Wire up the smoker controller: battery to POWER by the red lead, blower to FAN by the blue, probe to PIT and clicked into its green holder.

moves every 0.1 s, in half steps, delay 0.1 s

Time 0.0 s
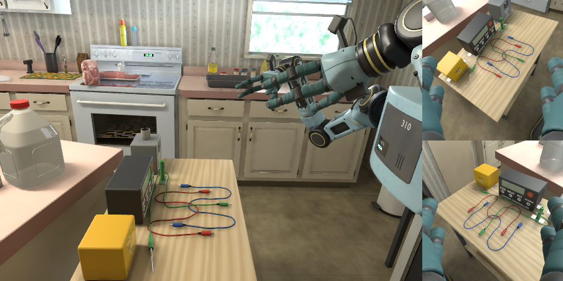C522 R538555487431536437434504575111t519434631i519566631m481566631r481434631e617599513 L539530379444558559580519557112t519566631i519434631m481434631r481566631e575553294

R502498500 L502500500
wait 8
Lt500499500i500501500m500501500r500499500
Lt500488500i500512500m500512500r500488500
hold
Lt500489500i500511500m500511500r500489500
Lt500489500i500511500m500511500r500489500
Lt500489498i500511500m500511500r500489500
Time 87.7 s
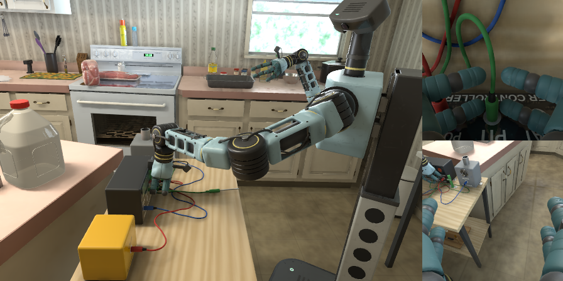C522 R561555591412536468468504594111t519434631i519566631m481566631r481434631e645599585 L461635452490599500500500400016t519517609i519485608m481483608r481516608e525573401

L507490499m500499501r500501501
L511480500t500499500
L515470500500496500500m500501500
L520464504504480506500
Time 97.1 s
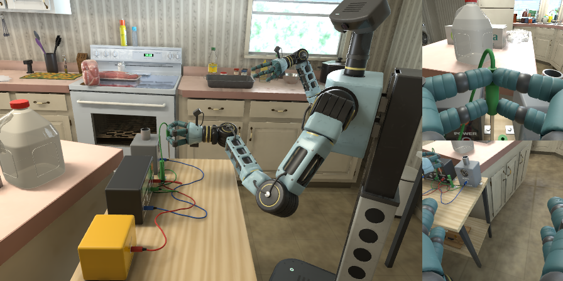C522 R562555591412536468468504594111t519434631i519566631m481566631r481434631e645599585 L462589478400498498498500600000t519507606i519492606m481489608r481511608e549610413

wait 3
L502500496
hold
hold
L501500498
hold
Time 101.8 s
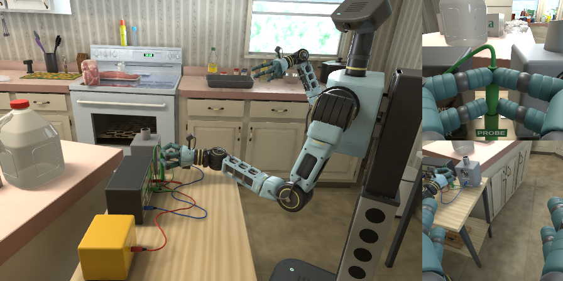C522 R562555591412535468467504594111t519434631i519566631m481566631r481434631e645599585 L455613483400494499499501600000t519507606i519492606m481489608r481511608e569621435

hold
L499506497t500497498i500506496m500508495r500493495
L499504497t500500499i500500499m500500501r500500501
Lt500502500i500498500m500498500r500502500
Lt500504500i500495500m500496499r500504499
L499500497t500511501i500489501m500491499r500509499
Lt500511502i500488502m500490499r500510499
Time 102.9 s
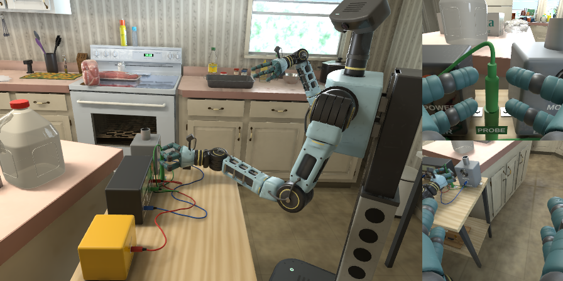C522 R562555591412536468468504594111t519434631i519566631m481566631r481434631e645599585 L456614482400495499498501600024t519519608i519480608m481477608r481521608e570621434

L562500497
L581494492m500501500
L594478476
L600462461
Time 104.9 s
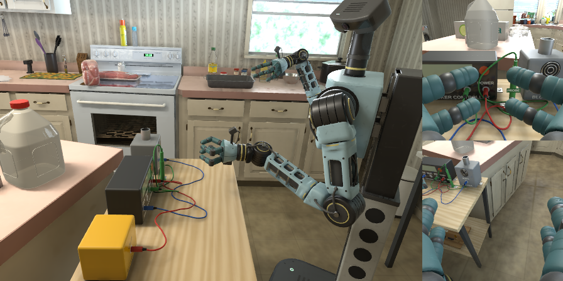C522 R562555591412536468467504594111t519434631i519566631m481566631r481434631e645599585 L492601470400495499498501600024t519520609i519480609m481480609r481521609e599619417

done
